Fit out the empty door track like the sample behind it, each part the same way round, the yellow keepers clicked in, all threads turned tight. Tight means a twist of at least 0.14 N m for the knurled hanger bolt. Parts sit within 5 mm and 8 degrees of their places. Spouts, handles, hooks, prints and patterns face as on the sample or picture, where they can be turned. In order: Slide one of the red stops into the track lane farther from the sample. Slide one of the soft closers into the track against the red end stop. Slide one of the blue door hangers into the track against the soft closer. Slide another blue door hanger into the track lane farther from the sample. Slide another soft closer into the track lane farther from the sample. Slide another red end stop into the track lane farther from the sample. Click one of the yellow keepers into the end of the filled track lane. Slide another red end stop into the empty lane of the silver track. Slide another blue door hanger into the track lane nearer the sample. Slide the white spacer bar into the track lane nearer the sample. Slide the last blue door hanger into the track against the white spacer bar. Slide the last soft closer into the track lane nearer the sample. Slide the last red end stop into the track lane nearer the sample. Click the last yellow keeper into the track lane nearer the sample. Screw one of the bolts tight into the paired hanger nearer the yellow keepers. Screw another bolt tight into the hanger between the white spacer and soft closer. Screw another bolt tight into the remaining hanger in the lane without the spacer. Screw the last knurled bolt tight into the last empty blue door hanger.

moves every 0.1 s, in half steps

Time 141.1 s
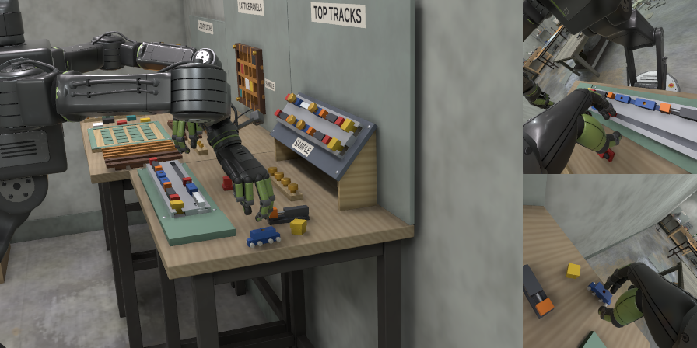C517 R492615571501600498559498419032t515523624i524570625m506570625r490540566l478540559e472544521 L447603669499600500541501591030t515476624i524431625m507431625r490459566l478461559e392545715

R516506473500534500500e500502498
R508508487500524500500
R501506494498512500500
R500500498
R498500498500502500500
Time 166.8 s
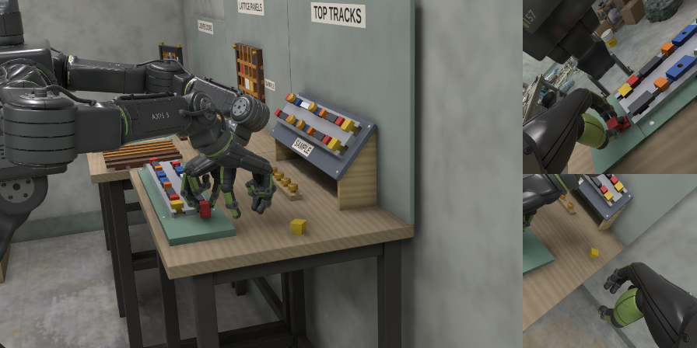C517 R489603542500600500582500558031t515524624i524570625m506570625r490540566l478539559e427545464 L462618598495600500599505512014t515468624i524438625m506438625r490457556l478459551e439558650

L496506503500502498500
L498500502
L498500502
hold
hold
L495500509500504500500
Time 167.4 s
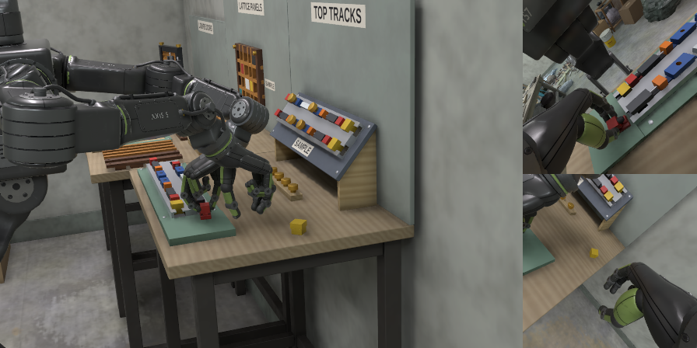C517 R489603542500600500582500557031t515524624i524570625m506570625r490540566l478539559e427545464 L462620599496600500599504511014t515468624i524438625m506439625r490457556l478459551e439559650

L492500513500506500500
L491500509500506500500
L491500506
L490500504500500500500
L492500503500496500500
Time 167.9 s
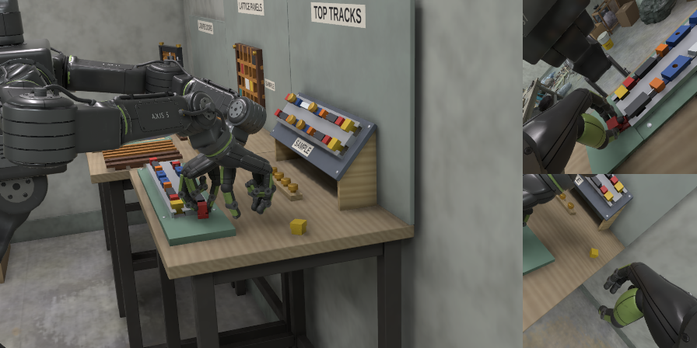C517 R489603542500600500582500558031t515524624i524570625m506570625r490540566l478539559e427545464 L460620600496600500600504508014t515468624i524438625m506439625r490457556l478459551e439559652

L495500505500492500500
L497500509500488500500
L500500512500482500500
L500500514500476500500
L498500523500482500500
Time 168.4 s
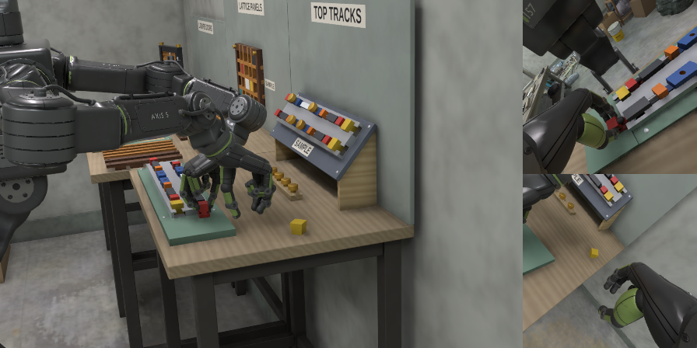C517 R489603541500600500582500557031t515524624i524570625m506570625r490540566l478539559e427545464 L461620602496600499598504522014t514468624i524438625m506439625r490457556l478459551e438560657

L491500534
L488500540
L485500547e490494540
L481500558e484494551
L480500564e481492556
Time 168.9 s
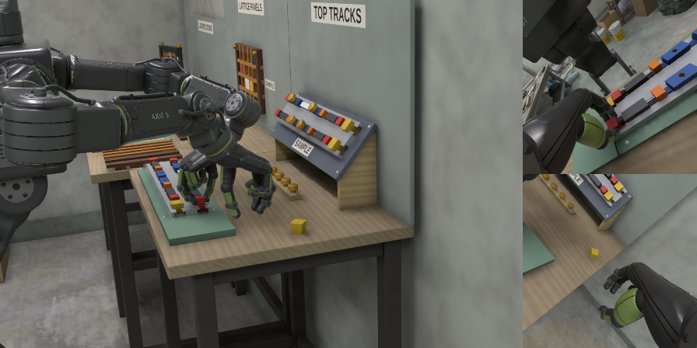C517 R489602541500600500582500558031t515524624i524570625m506570625r490540566l478539559e427545464 L457620614496600499597504525014t514468624i524438625m506439625r490457556l478459551e435559668

L483500555e481498546
L488500538e486502529
L493500519e496498511
L495500509
Lt503479492m500510496
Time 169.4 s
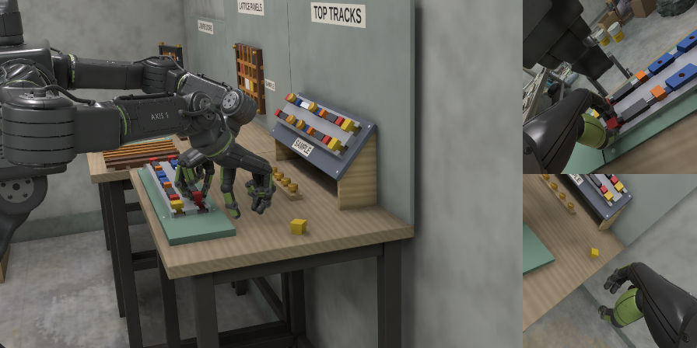C517 R489603541500600500582500558031t515524624i524570625m506570625r490540566l478539559e426545464 L455620620496600499597504525014t514468624i524438625m506439625r490457556l478459551e432558675

Lt502484495i499507498m500508498
Lt501494498i500503499m500503499
Lt500501500i500499500m499499500
Lt500503500i500497500m499497500
Lt500505500i500495500m500495500
Lt500507500i500493500m500493500r500502504l500500503
